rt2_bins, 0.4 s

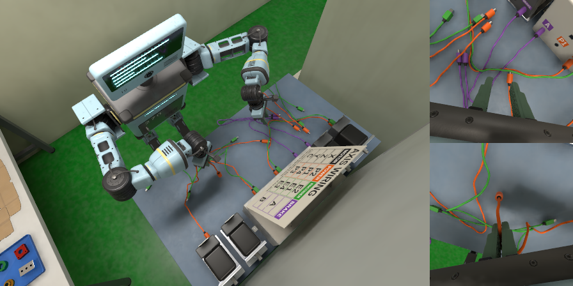R 434 11 172, 12 7 -99, 52 -86 0, 4. L 448 378 172, 34 25 -91, 58 -82 0, 31. Base. Camera 800 -163 1198, -37 23 -90, 64 76 -7

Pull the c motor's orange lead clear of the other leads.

0 142 132 124 128 129 80 254 128 128 128 128 128 128 183 128 128 128
